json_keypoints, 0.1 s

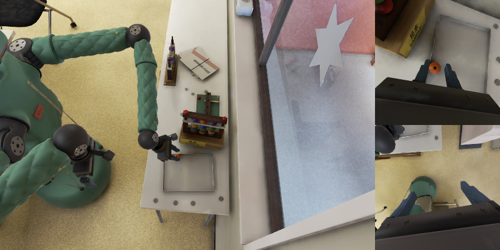R 470 -403 384, 0 0 -100, 0 -100 0, 110. L 759 -239 52, 57 -4 -82, -8 -100 0, 37. Base. Camera 731 -736 1221, 7 49 -87, 99 -10 3
{"right": {"points": [470.4, -403.3, 504.5, 470.1, -338.1, 384.6, 470.2, -468.1, 384.4]}, "left": {"points": [690.0, -233.4, 150.0, 756.4, -267.3, 51.6, 761.0, -210.1, 51.7]}, "base": [0.0, 0.0, 0.000]}

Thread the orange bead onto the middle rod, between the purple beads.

{"right": {"points": [470.4, -403.1, 504.6, 470.0, -337.9, 384.8, 470.1, -467.9, 384.5]}, "left": {"points": [690.4, -233.2, 145.2, 756.8, -267.3, 46.9, 761.5, -210.2, 47.0]}, "base": [0.1, 0.0, 0.000]}
